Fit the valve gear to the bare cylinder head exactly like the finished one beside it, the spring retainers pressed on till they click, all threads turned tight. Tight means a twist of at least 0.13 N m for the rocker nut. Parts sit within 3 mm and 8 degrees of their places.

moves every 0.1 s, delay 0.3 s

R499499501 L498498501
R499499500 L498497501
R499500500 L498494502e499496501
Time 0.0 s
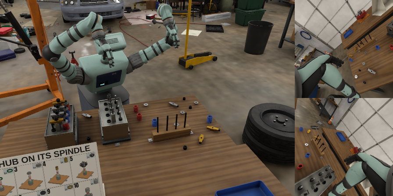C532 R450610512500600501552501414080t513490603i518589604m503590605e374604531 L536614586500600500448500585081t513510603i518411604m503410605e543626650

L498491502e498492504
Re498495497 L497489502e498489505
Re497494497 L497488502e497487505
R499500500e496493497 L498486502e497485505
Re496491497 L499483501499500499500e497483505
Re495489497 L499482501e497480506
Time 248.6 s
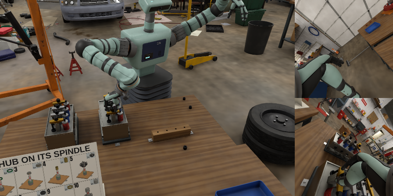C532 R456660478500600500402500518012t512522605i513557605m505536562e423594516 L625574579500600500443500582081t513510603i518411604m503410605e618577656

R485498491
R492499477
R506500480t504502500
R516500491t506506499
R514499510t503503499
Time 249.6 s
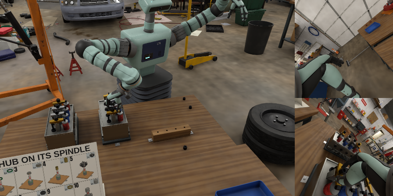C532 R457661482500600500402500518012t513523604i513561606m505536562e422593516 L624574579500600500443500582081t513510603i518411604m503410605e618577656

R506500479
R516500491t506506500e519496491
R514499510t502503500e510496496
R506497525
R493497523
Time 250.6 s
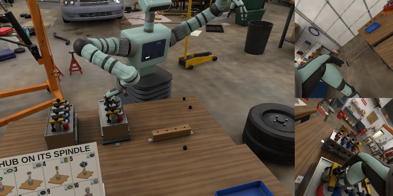C532 R454660485500600499402500517011t513523604i513557605m505536562e419593519 L624573580500600500443501582081t513510603i518411604m503410605e618577656

R514499510t502502500
R506498524t500501500
R493497523t499500500
R484497511
R485498491
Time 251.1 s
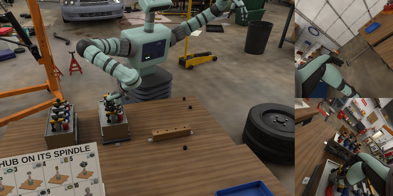C532 R457661479500600500402500518011t513523604i513558605m505536562e424593516 L625574579500600500443500582081t513510603i518411604m503410605e618577656

R493499477
R506500480t504502500
R515500492t506506500
R514499510t502502500
R506498525
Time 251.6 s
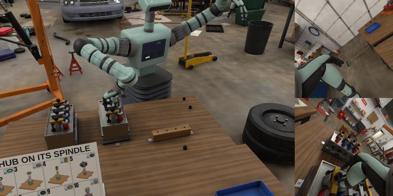C532 R453660481500600500402500517016t508518605i513556605m505536562e420593518 L625573581500600499443500582081t513510603i518411604m503410605e618577656

R493498523
R484497513
R487498505
hold
hold
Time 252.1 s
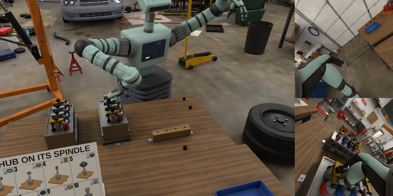C532 R456661485500600500402500517012t513522605i513558605m505536562e421593517 L624573580500600500443500582081t513510603i518411604m503410605e618577656

R500499500
hold
hold
R497498488
R497499476
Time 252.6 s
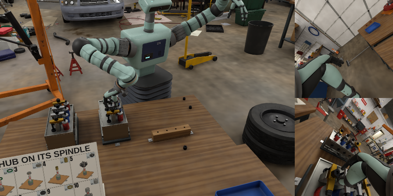C532 R453661485500600500402500518011t513522605i513556605m505536562e418593519 L625574579500600500443500582081t513510603i518411604m503410605e618577656

R506499479
R515500491t506506499
R514499510
R506498524t500501500
R493497523
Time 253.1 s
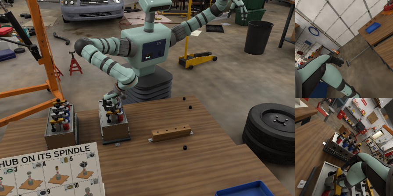C532 R454661479500600500402500518013t511520605i513556605m505536562e422593517 L625574580500600500443500582081t513510603i518411604m503410605e618577656

R484497511
R485498491
R493499478
R506500480
R515500491t506506499
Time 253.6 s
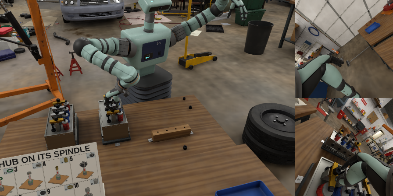C532 R454661485500600499402500517011t513523604i513557605m505536562e419593518 L624573580500600500443500582081t513510603i518411604m503410605e618577656

R514499510t502502499
R506498525t501501500
R493497523
R484497511
R485498491
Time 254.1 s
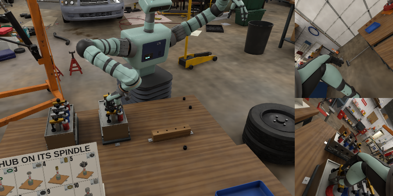C532 R457661479500600500402500518011t513523604i513558605m505536562e424593516 L625574579500600500443500582081t513510603i518411604m503410605e618577656

R493499477
R506500479
R515501492
R514499511
R506497525
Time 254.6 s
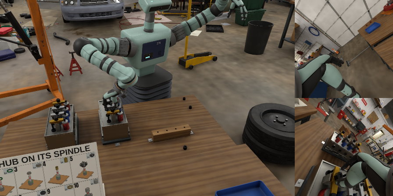C532 R453660481500600500402500517016t509518605i513556605m505536562e420593518 L625573581500600499443500582081t513510603i518411604m503410605e618577656

R493497523
R484498510
R485499491
R493499477
R506499480
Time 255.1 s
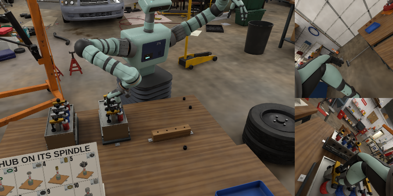C532 R456661485500600500402500517012t513523605i513558605m505536562e421593517 L624573580500600500443500582081t513510603i518411604m503410605e618577656

R515500492
R514499510
R507498524
R498498520
R493497510
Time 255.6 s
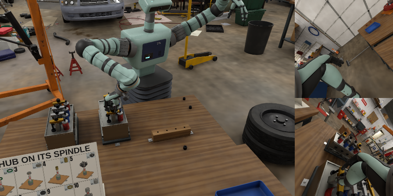C532 R456661478500600500402500518011t513522605i513556605m505536562e424593516 L625574579500600500443500582081t513510603i518411604m503410605e618577656

R494498502
hold
hold
hold
hold
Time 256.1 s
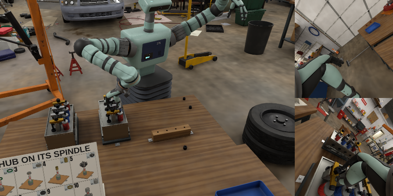C532 R456661484500600499402500518011t513523605i513557605m505536562e421593517 L625573580500600499443500582081t513510603i518411604m503410605e618577656

hold
hold
R499498501
hold
hold
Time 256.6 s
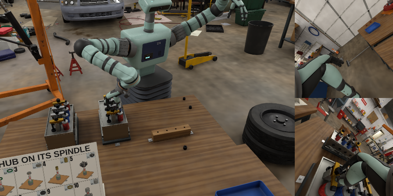C532 R455661484500600500402500518011t513523605i513556605m505536562e421593517 L625573580500600500443500582081t513510603i518411604m503410605e618577656

hold
hold
R499498496t500499500
R499498492500501500500
R499498494500506500500
R499498498500511500500
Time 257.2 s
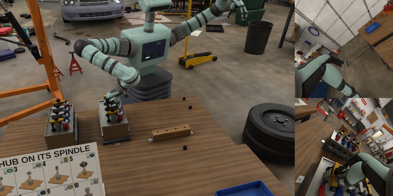C532 R455661484500600500402500518011t513523605i513556605m505536562e420593517 L625573580500600500443500582081t513510603i518411604m503410605e618577656

R500499500500515500500
R500499502500516500500
R500498502499510500500
hold
R499499501500501500500
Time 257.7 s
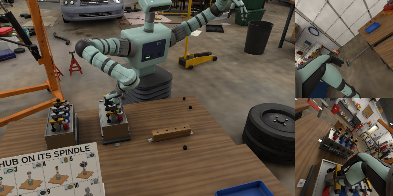C532 R455661481500600500405500533012t513522605i513556605m505536562e423594516 L625573580500600500443500582081t513510603i518411604m503410605e618577656

Rt500503500i500498500
Rt500506500i500496500
hold
Rt500505500i500496500
Rt500505500i500501500
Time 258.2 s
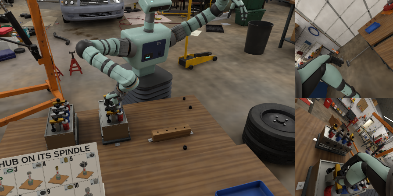C532 R455661481500600500409500541011t513522605i513556605m505536562e423594516 L625573580500600500443500582081t513510603i518411604m503410605e618577656

Rt500507498i501493498
Rt501514495i502486495m500500498
Rt502519492i504480492m500500497
hold
Rt502519492i503481492m500500497
Rm500500497
hold
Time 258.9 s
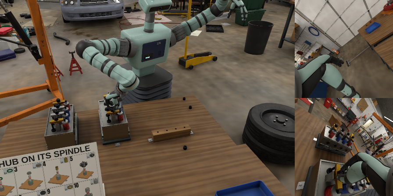C532 R455661481500600500409500541003t513528604i514553605m506536560e423594515 L625574580500600500443500582081t513510603i518411604m503410605e618577656

hold
R499497504500507500500t504518493i498486494m500500497
R499497504500515500500
R500497504500518500500
R501497505500518500500
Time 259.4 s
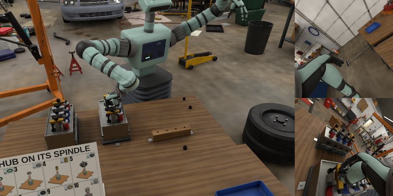C532 R455661481500600500409500541000t511530604i518548604m506536557e423594515 L625574579500600500443500582081t513510603i518411604m503410605e618577656

R501497505500518500500t504518493m500501499
R502497504500518500500
R502497504500518499500
R502497504500518499500
R503497504500518500500
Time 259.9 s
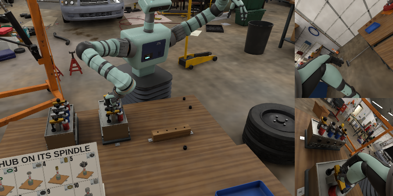C532 R454661481500600500426500567001t511529604i516548604m506536554e424596515 L624573579500600500443500582081t513510603i518411604m503410605e618577656

R503497504500518500500
R503497504500518500500
R504497504500518500500
R504497504500518499500
R504497504500518499500
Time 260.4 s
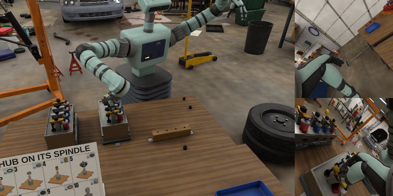C532 R454661481500600499452500588001t510529604i516549604m506537553e423599515 L624573579500600500443500582081t513510603i518411604m503410605e618577656

R505497503500518499500
R505497503500517499500
R506497503500511499500
hold
Rt501515494i500486494m500501499
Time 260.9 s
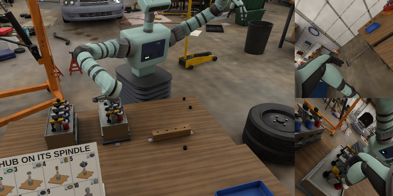C532 R453661481499600500484500599000t507530603i516548604m506537553e420601515 L624573579500600500443500582081t513510603i518411604m503410605e618577656

R507497502
R503498501500500500500
hold
R505497501t499511495i502486494
hold
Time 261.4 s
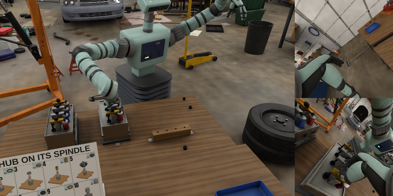C532 R453661481499600500494500600000t515536602i514546604m506538552e419601516 L623573580500600500443500582081t513510603i518411604m503410605e618577656

hold
Rt498506497i501491496m500500502
Rt497495501i499502500m500499503
Rt497484502i499512501m500499508
Rt497483502i498515502m500499508
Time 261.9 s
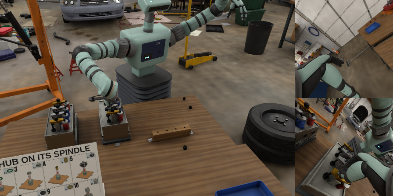C532 R453661481499600500494500600000t516538602i514545604m506538552e419601516 L624573580500600500443500582081t513510603i518411604m503410605e618577656

Ri498516502
Rt499493501i497514502m500500503
Ri499503500
Ri500498500
hold
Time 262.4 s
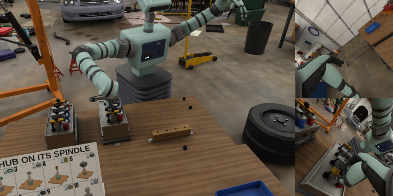C532 R454661481499600500494500600012t513522604i513558605m506537561e419601516 L624573579500600500443500582081t513510603i518411604m503410605e618577656

Rt500501500
R500499501i500498500
hold
hold
R502498502
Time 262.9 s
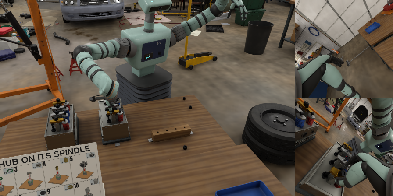C532 R454661481500600500494500600016t513519605i512560605m506537562e419601516 L624573580500600500443500582081t513510603i518411604m503410605e618577656

R504497502
hold
R501498501
hold
hold
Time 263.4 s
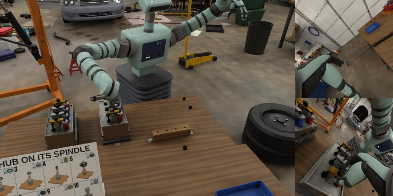C532 R455661481500600500494500600015t513520604i512559605m506537562e419601516 L625573580500600500443500582081t513510603i518411604m503410605e618577656

R499499503t500501500i500498500
R499499503500497500500t500503499i500496499
R499499502500482500500t501510498i502490498m500500499
R500498502500467500500t500502500i500497500m499500500
R501498502500460500500t501506499i501493499m500500499
R501498501500458500500t499496501i499504501m500500501
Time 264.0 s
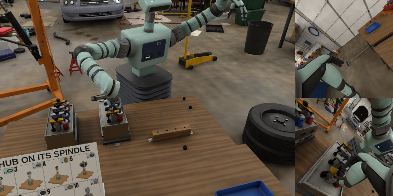C532 R455661482500600500492500600013t513521604i513557605m506537562e419601516 L625573580500600500443500582081t513510603i518411604m503410605e618577656

R500498501500458500500i499505501
R499498501500459501500i499505500
R499499501500460501500i500502500
R500499501500461500500
R500498502500469500500i500499500
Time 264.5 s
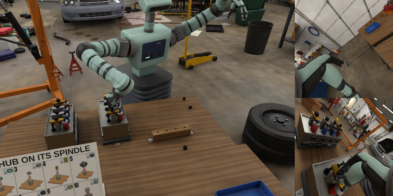C532 R455661482500600500428500569010t513523604i513556606m505537562e423597515 L625574580500600500443500582081t513510603i518411604m503410605e618577656

R499498502500479500500
R499498501500489500500t500501500
hold
R500499501
Rt500503500i500497500
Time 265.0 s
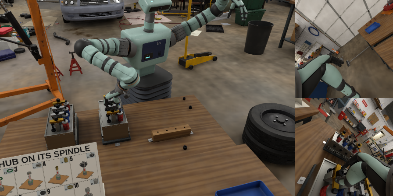C532 R455661482500600500401500513013t512521605i513557605m505537562e420594517 L625573580500600500443500582081t513510603i518411604m503410605e618577656

Rt500505500i500495500
Rt500505500i500494500
Rt500505500i501494500
Rt500501500i500497500
Rt501508497i502492497m500500499
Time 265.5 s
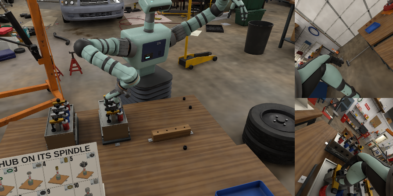C532 R455661482500600500400500509009t513524605i513555606m505537562e420594518 L625574580500600500443500582081t513510603i518411604m503410605e618577656

Rt502516494i503485494m500500497
Rt502521492i503480491
Rm500500497
Rm500500497
hold
Rm500500497
hold
R499498501500501500500
R500498500500508500500m500500498
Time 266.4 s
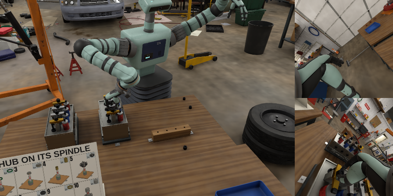C532 R455661482500600500400500510004t513527604i513550605m506537557e420594518 L625573580500600500443500582081t513510603i518411604m503410605e618577656

R500498500500515500500
R500498500500517499500
R500498501500518499500t504520492m500501498
R500498501500518500500
R501498501500517500500t507520492
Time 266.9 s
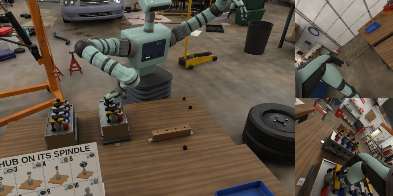C532 R455661482500600500403500525004t511527604i513551605m506537555e421594517 L625573580500600500443500582081t513510603i518411604m503410605e618577656

R501498501499510500500
R500498502
R500498502500501500500t510519493
hold
hold
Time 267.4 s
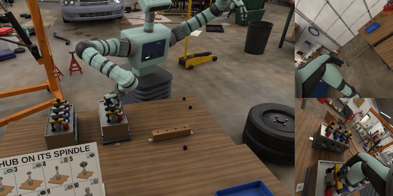C532 R455661482500600500413500549004t508528603i514551605m506538553e423595515 L624573580500600500443500582081t513510603i518411604m503410605e618577656

R501498501500506500500
R501498501500511500500t511520493
R501498501500513500500
R501498501500513500500
R501498501500509500500t513520492
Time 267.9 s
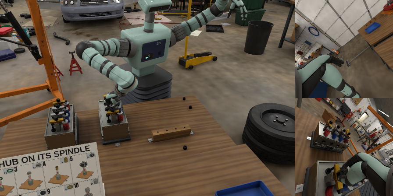C532 R455661482500600500416500555004t508528604i514551605m506538553e423596515 L624573580500600500443500582081t513510603i518411604m503410605e618577656

hold
hold
Rt511515495i501486495
Rt504505499i500495499
Rt500499500i500501500
Rt500498500i500501500
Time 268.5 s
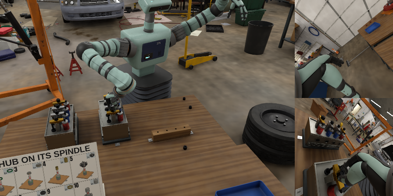C532 R455661482499600500425499566004t508528604i514551605m506538553e424597514 L624573580500600500443500582081t513510603i518411604m503410605e618577656

Rt501498500i500501500
R500498502t501498500i500501500
Rt501494500i500504499m500500501
Rt503495500i499506499m500499504
Rt503496500i498506499m500500505
Rt504498501i499502500m500500505
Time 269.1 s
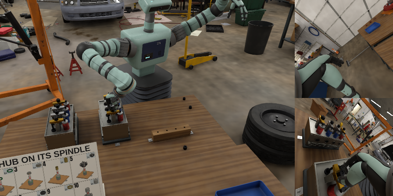C532 R455661482500600500425499567008t508525604i515554606m506538553e424597515 L625573580500600500443500582081t513510603i518411604m503410605e618577656

Rm500500505
hold
Ri500499500m500499503
hold
hold
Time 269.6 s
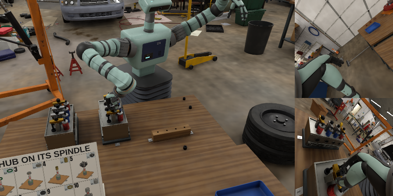C532 R455661482500600500425499567016t512520605i513559605m506537560e424597515 L625573580500600500443500582081t513510603i518411604m503410605e618577656

R499499501t501502500i500501500
R499499500500496500500t501507498i500495499
R499499500499477500500t500502500i499499500
R499499501499459500500t500505499i500497500
R500498502500463500500t501511498i501491498m500500498
R500497502500477500500t500501500i500499500m500500501
R499498501500489500500t500496501i500502501
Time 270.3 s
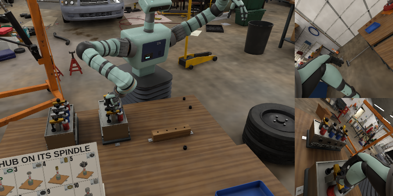C532 R455661481500600500416500555010t513524604i513556605m506537562e423596515 L625573580500600500443500582081t513510603i518411604m503410605e618577656

Ri499504501
Rt499496501
Rt500503500i500498500
Rt500507500i500495500
hold
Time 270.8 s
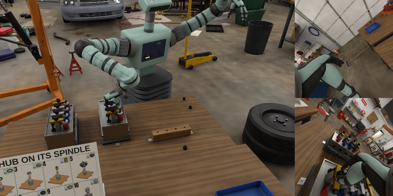C532 R455661482500600500402500517010t513523605i513556605m506536562e421594517 L625573580500600500443500582081t513510603i518411604m503410605e618577656

Rt500502500i500495500
Rt500500499i501495500
Rt500507498i501495499m499500499
Rt501516495i502488495m500500498
Rt502523492i503482492m500500497
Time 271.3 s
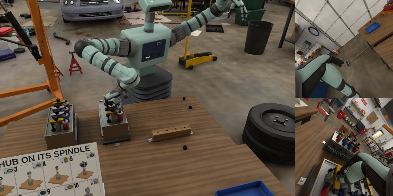C532 R455661481500600500402500518006t513525605i513553606m506536563e421594517 L625574580500600500443500582081t513510603i518411604m503410605e618577656

Rt502523491i503482492
Rm500500497
hold
Rt502521492m500500497
hold
R499498501500501500500
R500498501500507500500m500500497
R500498501500513500500
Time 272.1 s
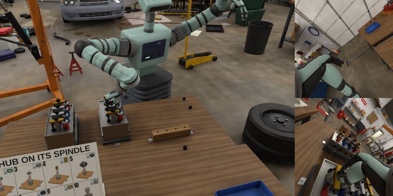C532 R455661481500600500402500518004t513527605i513551605m506537557e421594517 L625573580500600500443500582081t513510603i518411604m503410605e618577656

R500499501500516500500
R500499501500516500500t504521492m500501498
R500498502500516500500
R500498502500516500500
R500498502500516500500
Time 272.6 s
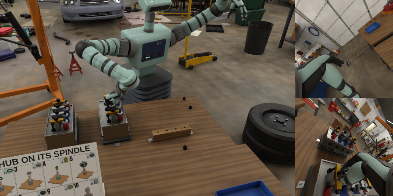C532 R455661481500600500407500537003t510528604i513551605m506537554e422595516 L625573580500600500443500582081t513510603i518411604m503410605e618577656

R500498502500517499500t508521492
R500498502500517499500
R501498502500515500500t511521492
R501498502500509500500
R501498502500504500500
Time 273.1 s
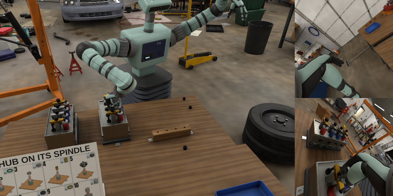C532 R455661481500600500423500564003t507528604i514551605m506538553e423596515 L624573580500600500443500582081t513510603i518411604m503410605e618577656

Rt514521492
hold
R500498502
Rt516522492
hold
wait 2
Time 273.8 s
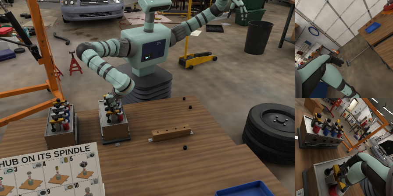C532 R455661481500600500431500572003t506528604i514550605m506538553e424597514 L624573580500600500443500582081t513510603i518411604m503410605e618577656

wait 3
Rt515521492i502484493
Rt508510497i500492497
Rt499500500i499500500
Rt499499500i499501500
Rt501498500i500501500
Rt501498500i500502500
Rt502497500i500503500
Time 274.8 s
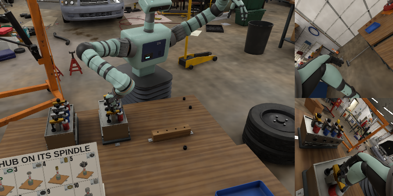C532 R455661481500600500431500572005t506527604i515551605m506538553e423597514 L625573580500600500443500582081t513510603i518411604m503410605e618577656

Rt504493500i499507500m500499504
Rt505495500i499508500m500500505
Ri498504500m500500505
Rt503500500i499500500m500500505
Rm500499504
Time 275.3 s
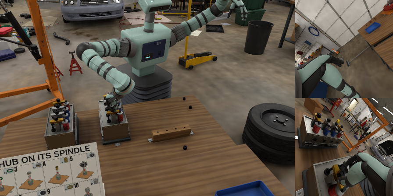C532 R455661481500600500431500572011t507523604i514556605m506538554e423597514 L625573580500600500443500582081t513510603i518411604m503410605e618577656

Rm500499503
hold
Rm500500501
hold
R500492501
